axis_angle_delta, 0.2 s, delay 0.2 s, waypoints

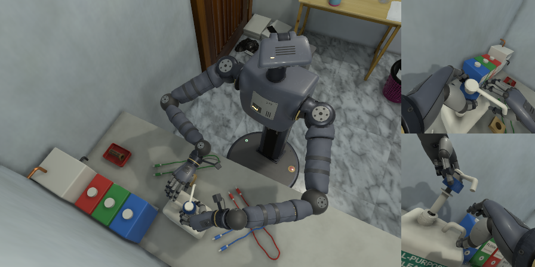R 628 -78 1003, 68 5 -73, 73 5 68, 79, tips 15 1 125, 21 93 127, 4 97 125, -12 97 122, -28 98 106. L 657 17 1072, -17 -76 -63, -97 26 -4, 46, tips 15 -15 125, 23 -76 125, 6 -77 125, -10 -43 56, -22 -42 51. Base. Camera 750 312 2147, -31 -39 -87, -63 76 -11

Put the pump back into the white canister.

right position: 0.3 0.0 -0.2; gripper: 5.0; thumb: 0.0 1.6 0.0; index: 0.0 -1.2 -0.1; middle: 0.0 -1.9 0.0; ring: 0.0 -1.7 0.0; little: 0.1 -1.4 0.3
left position: 0.0 0.0 -4.0; rotation: -0.53 0.85 -0.01 1.8; gripper: 3.1; thumb: 0.3 -2.7 -0.6; index: 0.0 1.2 -0.2; middle: 0.1 1.3 -0.4; ring: 0.0 0.1 0.0; little: 0.0 0.0 0.0
base: 0.0 0.0 0.0
